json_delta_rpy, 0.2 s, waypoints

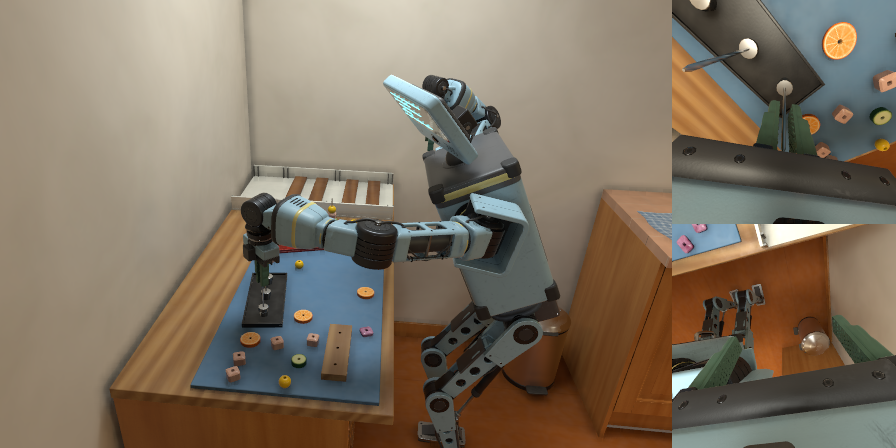R 157 -396 1195, 0 0 -100, 1 -100 0, 110. L 630 330 1014, 1 -1 -100, -67 74 -1, 12. Base. Camera 338 1461 1761, 8 -89 -45, -99 -10 2

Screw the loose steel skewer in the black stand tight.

{"right": {"position": {"x": 0.1, "y": -0.2, "z": 0.1}}, "left": {"position": {"x": 0.3, "y": -0.3, "z": 0.5}, "rotation": {"roll": -0.1, "pitch": 0.3, "yaw": 27.0}}, "base": {"forward": -0.1, "left": 0.0, "turn_left": 0.0}}
